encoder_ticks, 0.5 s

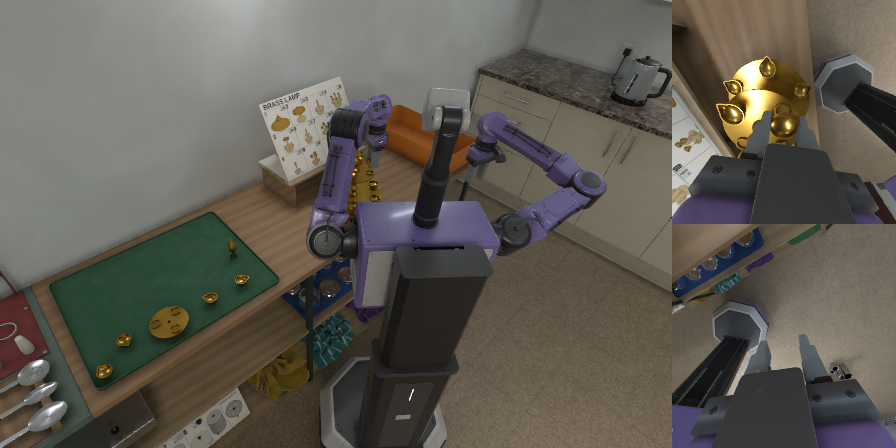R joints 118 68 78 109 -31 -125 60, 456 -309 1029, 0 0 -100, 42 -91 0, 42. L joints 148 -11 21 77 21 -83 -26, 540 53 1044, 0 0 -100, -96 -28 -1, 36. Torso joints 697. Base. Camera -675 296 1832, 74 -8 -67, -7 -100 4
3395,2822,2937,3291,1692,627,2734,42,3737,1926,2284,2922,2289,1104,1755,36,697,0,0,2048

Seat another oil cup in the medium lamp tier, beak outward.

3394,2822,2937,3290,1692,627,2734,42,3725,1926,2279,2935,2279,1129,1743,0,697,0,0,2048
